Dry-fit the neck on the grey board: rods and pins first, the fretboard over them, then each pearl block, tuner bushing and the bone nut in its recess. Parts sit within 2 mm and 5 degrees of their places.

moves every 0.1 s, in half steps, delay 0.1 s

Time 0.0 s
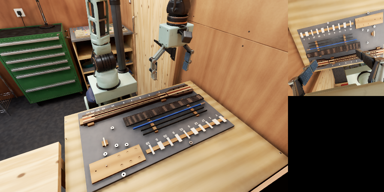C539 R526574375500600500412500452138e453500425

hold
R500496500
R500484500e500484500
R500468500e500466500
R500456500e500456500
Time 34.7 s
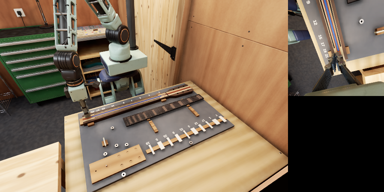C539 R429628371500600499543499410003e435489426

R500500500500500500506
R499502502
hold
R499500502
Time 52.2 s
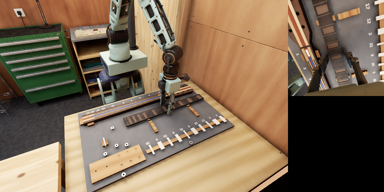C539 R530630389500600499543499410062e485492421

R500500500500500500476
hold
hold
hold
hold
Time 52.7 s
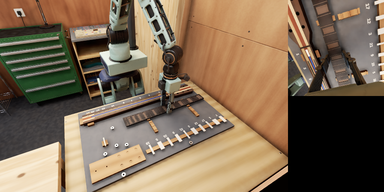C539 R530630389500600499543499410050e485492421

hold
R500492500
R500476500
R489466500
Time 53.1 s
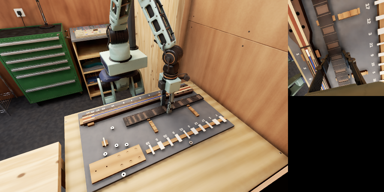C539 R530630389500600499543499410050e484492422

R469466501
R446474503
R427482503
R415490504
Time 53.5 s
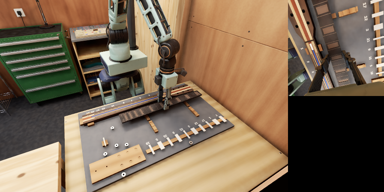C539 R523623389500600499543499410050e478487426

R409496503
R407498503
R406500504
R408502505
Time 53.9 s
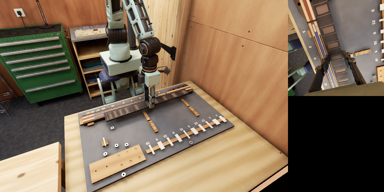C539 R504622389501600499543499410050e469483431

R411504504
R422506503
R436508502
R453510501
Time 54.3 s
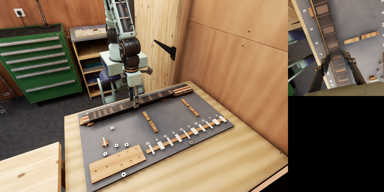C539 R485623390501600499543499410050e461481434

R473512501
R487510501
hold
R500500500
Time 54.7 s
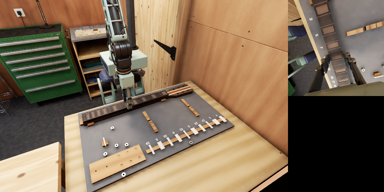C539 R478626390500600499543499410050e459481433

hold
hold
R501502498
R502504496
